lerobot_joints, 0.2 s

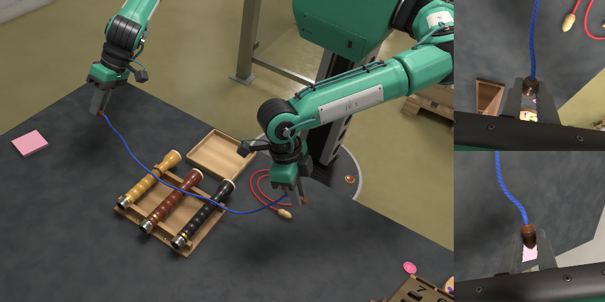R joints 89 33 -88 65 -112 68 -68, 850 -282 186, 50 -7 -87, 85 26 46, 18. L joints 108 20 -125 64 103 -91 141, 728 262 181, -10 38 -92, -97 -24 0, 18. Torso joints 609. Camera 1279 442 883, -57 -40 -72, -64 77 8
{"right_j1.pos": 89.1, "right_j2.pos": 32.6, "right_j3.pos": -88.1, "right_j4.pos": 64.9, "right_j5.pos": -111.8, "right_j6.pos": 68.2, "right_j7.pos": -68.2, "right_grip.pos": 16, "left_j1.pos": 107.5, "left_j2.pos": 19.9, "left_j3.pos": -124.8, "left_j4.pos": 63.7, "left_j5.pos": 103.3, "left_j6.pos": -90.8, "left_j7.pos": 140.7, "left_grip.pos": 17, "t1.pos": 609.1}

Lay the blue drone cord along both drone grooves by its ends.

{"right_j1.pos": 89.0, "right_j2.pos": 32.1, "right_j3.pos": -88.1, "right_j4.pos": 64.2, "right_j5.pos": -111.5, "right_j6.pos": 68.6, "right_j7.pos": -68.1, "right_grip.pos": 0, "left_j1.pos": 107.3, "left_j2.pos": 19.9, "left_j3.pos": -124.8, "left_j4.pos": 63.7, "left_j5.pos": 103.2, "left_j6.pos": -90.6, "left_j7.pos": 140.8, "left_grip.pos": 0, "t1.pos": 608.9}
